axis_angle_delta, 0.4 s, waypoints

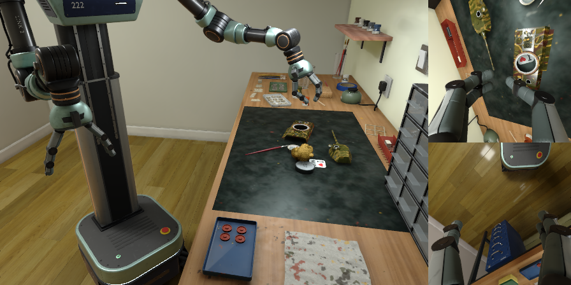R 433 -237 145, 0 0 -100, 0 100 0, 126, tips 0 -75 146, 12 74 147, -12 74 147. L 542 578 141, 44 15 -89, -84 -29 -47, 21, tips 0 20 145, 12 -18 146, -12 -18 146. Camera 1142 -403 510, -69 57 -45, 65 76 -2

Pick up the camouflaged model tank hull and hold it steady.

right position: 0.0 0.0 0.0; rotation: 0.79 -0.61 0.02 0.1
left position: 0.0 -0.1 -6.4; gripper: 2.1; thumb: 0.0 0.0 0.0; index: 0.0 0.0 0.0; middle: 0.0 0.0 0.0
